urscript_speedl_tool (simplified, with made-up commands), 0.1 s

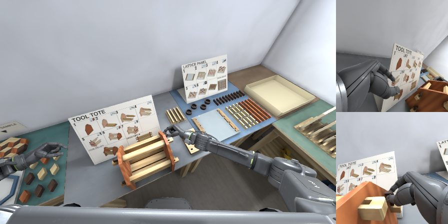R -14 585 323, -85 51 -7, -21 -21 96, 0, tips 12 34 104, 14 48 106, 6 37 54, -8 34 49, -17 32 45. L -476 537 212, 94 32 6, 9 -9 -99, 8, tips 12 -25 105, 13 -53 105, 5 -36 62, -8 -33 56, -18 -33 50. Base. Camera 737, 0 78 63, 100 0 0

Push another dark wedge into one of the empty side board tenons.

right: speedl(in_tool([-0.009, 0.001, 0.006, 0.02, 0.05, -0.03]), a=5)
right: rq_move(255)
right: set_thumb([0.000, 0.000, 0.000])
right: set_index([0.000, 0.000, 0.000])
right: set_middle([0.000, 0.000, 0.000])
right: set_ring([0.000, 0.000, 0.000])
right: set_little([0.000, 0.000, 0.000])
left: speedl(in_tool([0.000, 0.000, 0.000, 0.00, 0.00, 0.00]), a=5)
left: rq_move(232)
left: set_thumb([0.000, 0.000, 0.000])
left: set_index([0.000, 0.000, 0.000])
left: set_middle([0.000, 0.000, 0.000])
left: set_ring([0.000, 0.000, 0.000])
left: set_little([0.000, 0.000, 0.000])
set_base([0.000, 0.000, 0.00])
